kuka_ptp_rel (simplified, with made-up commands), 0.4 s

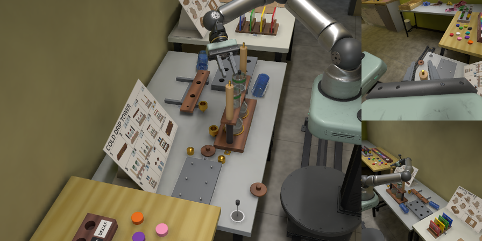R joints 48 73 93 105 -14 67 -78, 436 204 372, -45 75 -48, 86 52 0, 30. Torso joints 538. Camera 178 1348 1217, 28 -69 -67, -95 -30 -8

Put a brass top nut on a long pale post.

PTP_REL {A1 -8.88, A2 -15.47, A3 -4.22, A4 6.41, A5 -4.15, A6 -16.45, A7 13.65}
GRIP(36.3)
